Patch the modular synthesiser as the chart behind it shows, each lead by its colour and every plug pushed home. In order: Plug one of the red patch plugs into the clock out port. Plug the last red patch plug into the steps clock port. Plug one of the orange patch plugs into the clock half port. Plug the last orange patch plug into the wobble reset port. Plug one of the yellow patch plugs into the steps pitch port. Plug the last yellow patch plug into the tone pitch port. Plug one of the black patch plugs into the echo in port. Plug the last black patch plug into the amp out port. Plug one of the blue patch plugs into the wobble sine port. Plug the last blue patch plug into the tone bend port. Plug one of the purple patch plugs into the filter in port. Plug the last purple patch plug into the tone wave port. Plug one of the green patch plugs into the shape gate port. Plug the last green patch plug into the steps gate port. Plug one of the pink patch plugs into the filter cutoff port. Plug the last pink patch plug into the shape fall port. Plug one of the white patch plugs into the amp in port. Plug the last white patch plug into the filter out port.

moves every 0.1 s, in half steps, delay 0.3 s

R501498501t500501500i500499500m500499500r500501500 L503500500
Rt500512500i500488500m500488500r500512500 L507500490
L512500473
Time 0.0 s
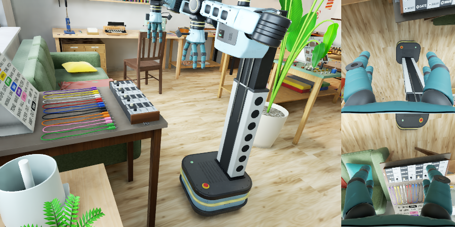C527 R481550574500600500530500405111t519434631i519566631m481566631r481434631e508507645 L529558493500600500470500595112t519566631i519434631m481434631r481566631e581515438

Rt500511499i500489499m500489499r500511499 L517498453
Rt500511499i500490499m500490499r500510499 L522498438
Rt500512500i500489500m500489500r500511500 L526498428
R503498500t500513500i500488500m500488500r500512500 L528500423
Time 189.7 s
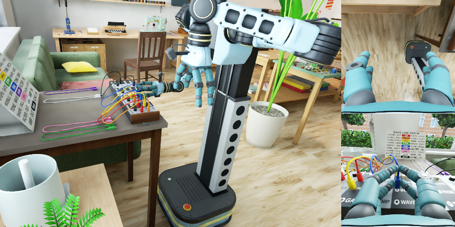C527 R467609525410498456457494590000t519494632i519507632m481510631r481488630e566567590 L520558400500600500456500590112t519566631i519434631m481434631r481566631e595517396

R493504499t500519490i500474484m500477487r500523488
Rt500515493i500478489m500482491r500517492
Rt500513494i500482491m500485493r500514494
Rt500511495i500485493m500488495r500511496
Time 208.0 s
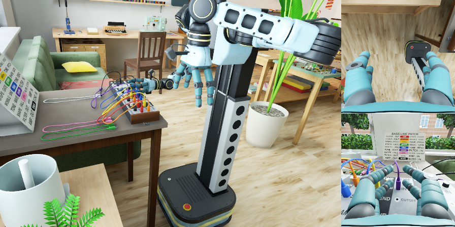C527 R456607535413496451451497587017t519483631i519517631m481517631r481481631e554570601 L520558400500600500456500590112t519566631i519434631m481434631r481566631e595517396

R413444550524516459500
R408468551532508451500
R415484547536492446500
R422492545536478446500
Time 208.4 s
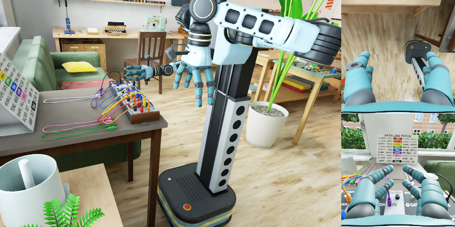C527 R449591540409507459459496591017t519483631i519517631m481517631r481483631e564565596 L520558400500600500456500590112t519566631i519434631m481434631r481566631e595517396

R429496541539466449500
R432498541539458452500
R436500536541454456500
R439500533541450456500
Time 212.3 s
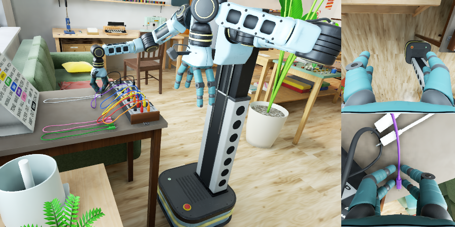C527 R405627561500600498400500505007t519489631i519512631m481515631r481485631e473560593 L521558400499600500456500590112t519566631i519434631m481434631r481566631e595517396

Rt500506500
Rt500506499i500493499m500498500r500501500
Rt500507497i500491496m500493497r500508497
R499520501t500515492i500478489m500481491r500520491
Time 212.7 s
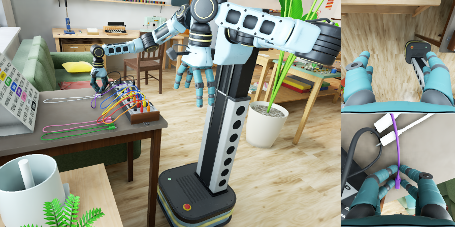C527 R405627561500600498400500505001t519492632i519510632m481512631r481485631e473560593 L521558400499600500456500590112t519566631i519434631m481434631r481566631e595517396

R499510501t500522487i500468480m500471483r500530483
R501496501t500524486i500466478m500469481r500531481
R501474501r500530482
R501456501r500530482
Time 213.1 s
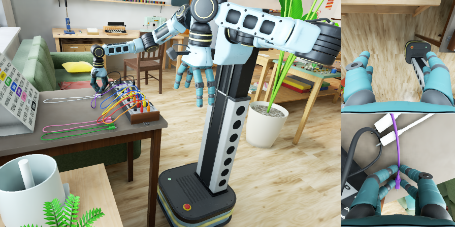C527 R405627561500600497400500505001t519493632i519510632m481510631r481488631e473560593 L521558400499600500456500590112t519566631i519434631m481434631r481566631e595517396

R503456503
hold
R504490501
hold
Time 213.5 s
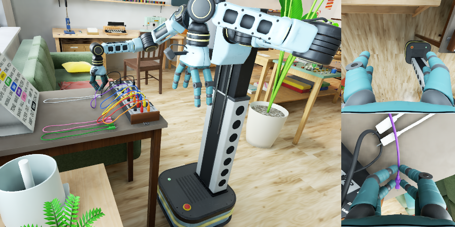C527 R404623561500600498400500505000t519493632i519509632m481510631r481488631e474560595 L520558400500600500456500590112t519566631i519434631m481434631r481566631e595517396

hold
hold
hold
R503476500
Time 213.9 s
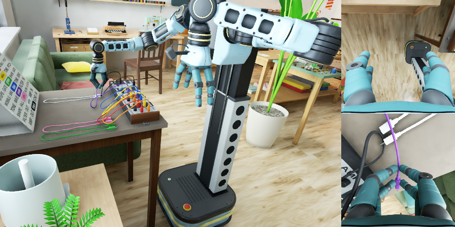C527 R405621561500600497400500505000t519493632i519509632m481510631r481488631e474559596 L520557400500600500456500590112t519566631i519434631m481434631r481566631e595517396

R501452501497502500500
R501418501485514502500
R506398503469526504500
R518392498455540507500
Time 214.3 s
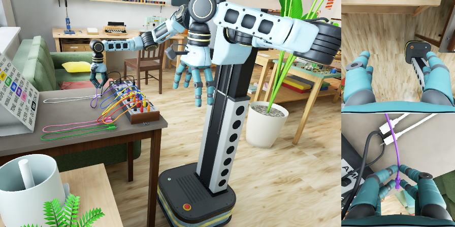C527 R405619561500600497400501505000t519493632i519509632m481510631r481488631e474559596 L520557401500600500456500590112t519566631i519434631m481434631r481566631e595517396

R532398495447546510500
R543412489443548515500
R552424485444548519500
R557438480446548523500
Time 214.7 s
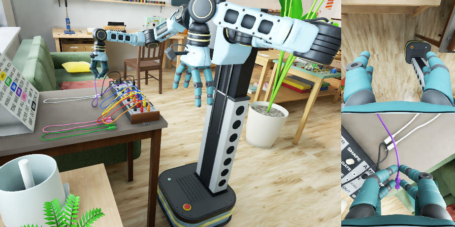C527 R406603561496598481402500520000t519493632i519509632m481510631r481488631e476556603 L520558400500600500456500590112t519566631i519434631m481434631r481566631e595517396

R563450476447548525500
R567462478449548529500
R571472479452546531500
R573478480456546536500
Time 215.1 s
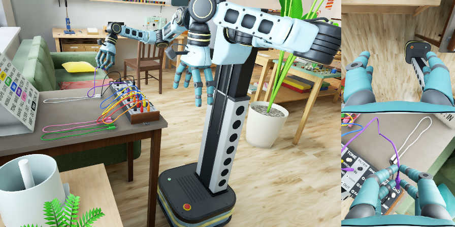C527 R414591557476586455411499546000t519493632i519509632m481510631r481488631e491557616 L520557401500600500456500590112t519566631i519434631m481434631r481566631e595517396

R574484476459546538500
R575488475460544540500
R580492470463542542500
R582496467466540545500
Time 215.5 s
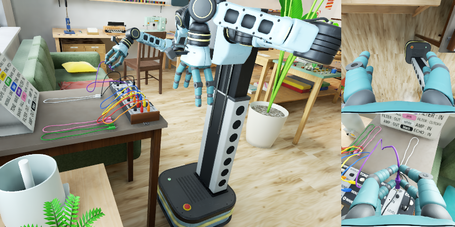C527 R425585553448565444427500568000t519493632i519509632m481510631r481488631e517568616 L520557401500600500456500590112t519566631i519434631m481434631r481566631e595517396

R585498464468538549500
R592500460468530552500
R602504458471522552500
R612512453476514543500
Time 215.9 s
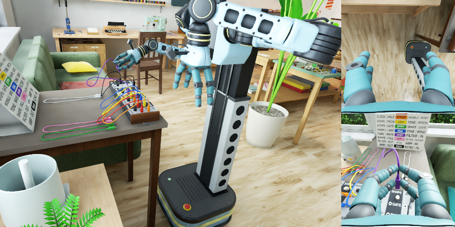C527 R437584547423538449445500583000t519493632i519509632m481510631r481488631e548573601 L520558400500600500456500590112t519566631i519434631m481434631r481566631e595517396

R620522450481508532500
R621530443
R615542441495498509500
R593566450
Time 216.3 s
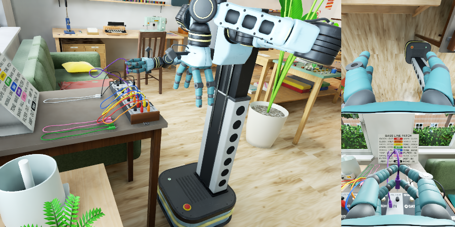C527 R454584540410507457456500590000t519493632i519509632m481510631r481488631e566561599 L520558400500600500456500590112t519566631i519434631m481434631r481566631e595517396

R565590465
R535594480
R517580491
R506550497
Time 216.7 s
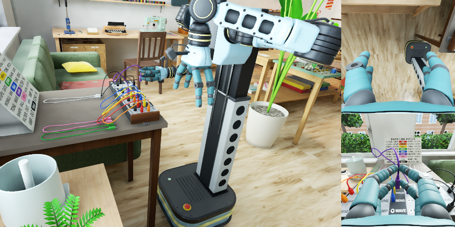C527 R472591531410500457457500590000t519493632i519509632m481510631r481488631e568555603 L521558400500600500456500590112t519566631i519434631m481434631r481566631e595517396

hold
R501508501
hold
R500500503500500500500
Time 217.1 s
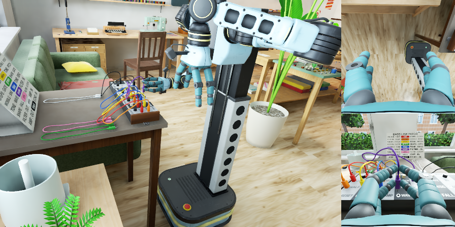C527 R475604529410500456456500590000t519493632i519509632m481510631r481488631e564561602 L520558400500600500456500590112t519566631i519434631m481434631r481566631e595517396

hold
R500502503501500501500
R500508503503500503500
R502512504507500504500
R502514504507500504500
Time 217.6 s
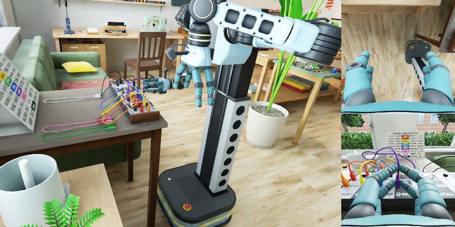C527 R475604529410500456456500590000t519493632i519509632m481510631r481488631e564561602 L520558400500600500456500590112t519566631i519434631m481434631r481566631e595517396

R500514503
R500516503
R499516501
R500514503
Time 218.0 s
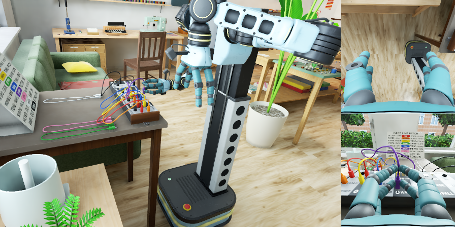C527 R475606529410500456456496590000t519493632i519509632m481510631r481488631e563562602 L520558400500600500456500590112t519566631i519434631m481434631r481566631e595517396

R501514501
hold
R500508503
hold
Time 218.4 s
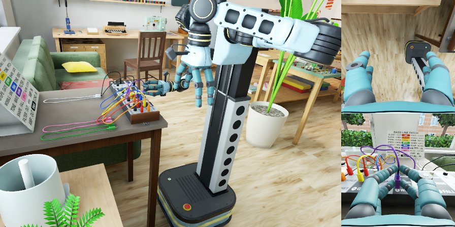C527 R475608529410499456456495590000t519493632i519509632m481510631r481488631e562563601 L520558400500600500456500590112t519566631i519434631m481434631r481566631e595517396

R500504503
hold
hold
R497504500t500519490i500473485m500477487r500524488
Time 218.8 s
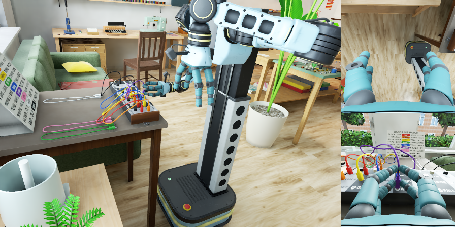C527 R475609529410499456456495590000t519493632i519509632m481510631r481488631e562564601 L520558400500600500456500590112t519566631i519434631m481434631r481566631e595517396

R494504500t500515493i500478489m500482491r500519492
R494504500t500513495i500482492m500485494r500515494
Rt500511495i500484493m500488495r500512495
Rt500509496i500486494m500490496r500510496
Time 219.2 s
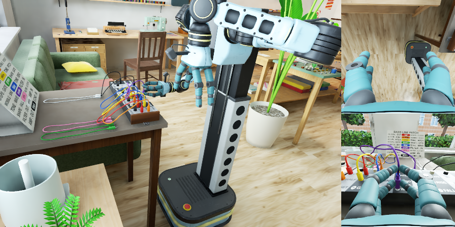C527 R475609529410499456456495590000t519493632i519510632m481510631r481488631e562564601 L520558400500600500456500590112t519566631i519434631m481434631r481566631e595517396

Rt500508496i500488495m500491497r500509497
Rt500507497i500489496m500493497r500508497
Rr500507497
Rt500516492i500476488m500480490r500520490
Rt500528482i500460471m500463474r500537475
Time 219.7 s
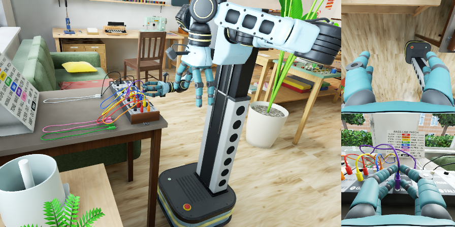C527 R474609529410499456456495590001t519493632i519510632m481511631r481487631e562564601 L521558400500600500456500590112t519566631i519434631m481434631r481566631e595517396

R499504501t500538469i500450448m500452453r500548454
R499506501t500539467i500450446m500452451r500548452
R499510501r500548452
R499516501
R499520501
R499524501
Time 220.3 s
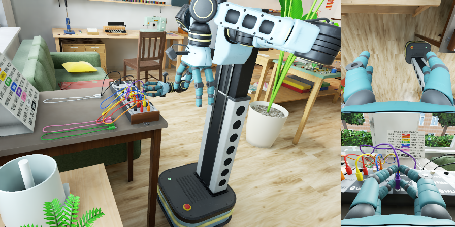C527 R474609529410499456456495590000t519493632i519509632m481509631r481489630e562564601 L521558400500600500456500590112t519566631i519434631m481434631r481566631e595517396

R499526501
hold
hold
hold
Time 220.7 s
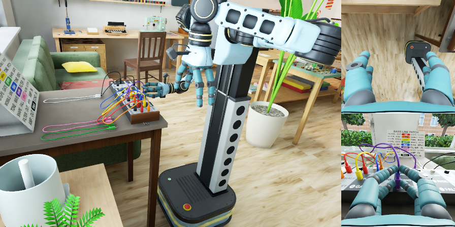C527 R474611529410499456457495590000t519493632i519509632m481509631r481489630e561565600 L521558400500600500456500590112t519566631i519434631m481434631r481566631e595517396

hold
R499514501501500499500t500535472i500453453m500455457r500546458
R500510503t500520486i500468477m500470479r500531480
R501506501t500499497i500496496m500496497r500506497
R503504503t500491500i500508500m500507501r500495501
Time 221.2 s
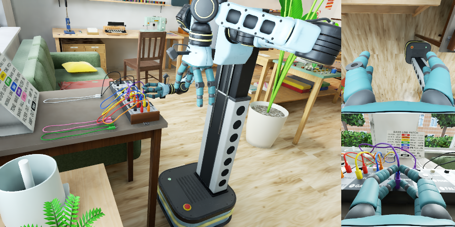C527 R474611529410498457457496590000t519493632i519509632m481509631r481489630e561565600 L521557401499600500456500590112t519566631i519434631m481434631r481566631e595517396

R504502504t500490500i500509500m500508500r500494500
R504496504500500500500t500491501i500510501
R510474507499500501500t500497500i500504500m500503500r500497500
R516452509496502502500r500499500
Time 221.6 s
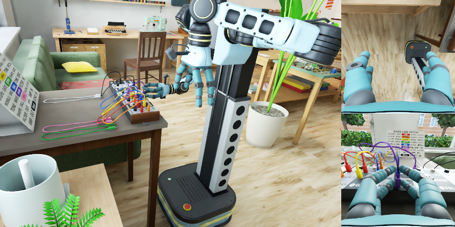C527 R475612529410499457457495590007t519488630i519511630m481513631r481486631e561565600 L520558400500600500456500590112t519566631i519434631m481434631r481566631e595517396

R510420512492502506500t500501500i500499500m500499500r500501500
R495400512486502509500
R461402510493490504500
R431422510504474496500
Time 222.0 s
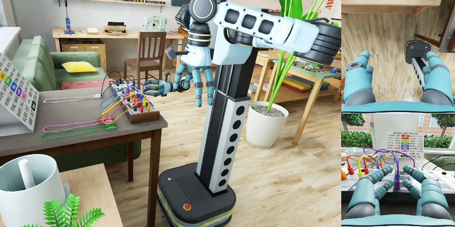C527 R476607530410498457457496590018t519483631i519517631m481517631r481483631e563563602 L520558400500600500456500590112t519566631i519434631m481434631r481566631e595517396

R413448509518460487500
R410468506529454481500
R417480504542454479500
R422486501549454480500i500499500
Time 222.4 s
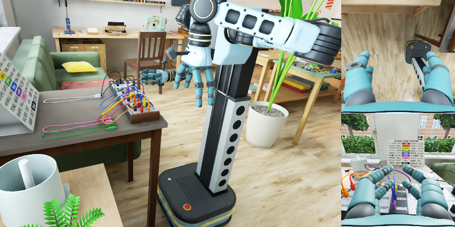C527 R470592531413497450450497587017t519483631i519517631m481516631r481483631e563557607 L521558400500600500456500590112t519566631i519434631m481434631r481566631e595517396

R433490498557458482500t500506498i500490497m500491497r500509497e407510539
R439494495562460486500t500501500i500499500m500499500r500501500e392514534
R442496495568464489500t500508497i500487495m500487495r500512495e383518523
R445498495569468490500t500499501i500503501m500503501r500497501e366516515
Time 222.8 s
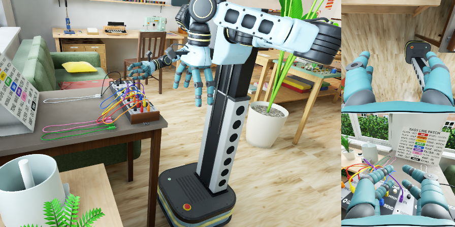C527 R456589531431520431428487568016t519483631i519516631m481516631r481484631e550556618 L520557401500600500456500590112t519566631i519434631m481434631r481566631e595517396

R446500493570476492500e352512504
R445502495569486490500r500494503
R433504498559510481500
R422504501546534469500
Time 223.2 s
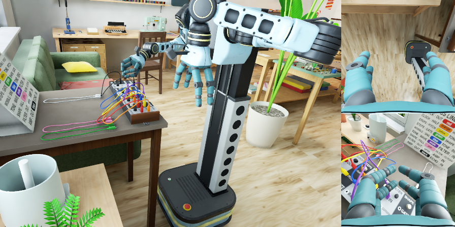C527 R447589529448551431414470542006t519488630i519510629m481510629r481490629e530559623 L520557400500600500456500590112t519566631i519434631m481434631r481566631e595517396

R417504502531554461500
R417502502524564457500
R421506500521566454500
R425508501521564451500
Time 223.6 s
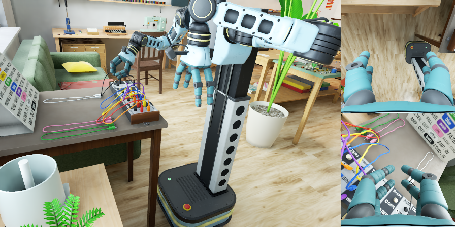C527 R435591529453576455413469538013t519485631i519514631m481515630r481485631e505562619 L520558400500600500456500590112t519566631i519434631m481434631r481566631e595517396

R432514502518562448500
R436518504516560447500
R446524505515558446500
R454528506514552447500
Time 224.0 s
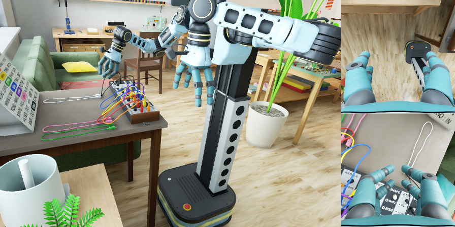C527 R422593530465592481426485566013t519485631i519514631m481515631r481485631e487568600 L520558400500600500456500590112t519566631i519434631m481434631r481566631e595517396

R459532506510538460500
R463532504506522476500
R475524504
hold
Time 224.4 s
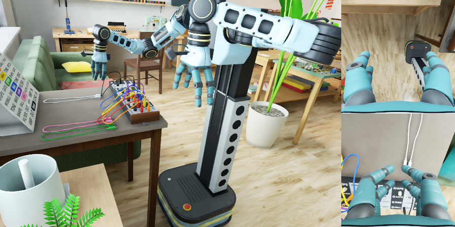C527 R413597531492600497449498586013t519485631i519515631m481515631r481485631e474566582 L520558400500600500456500590112t519566631i519434631m481434631r481566631e595517396

hold
hold
hold
hold
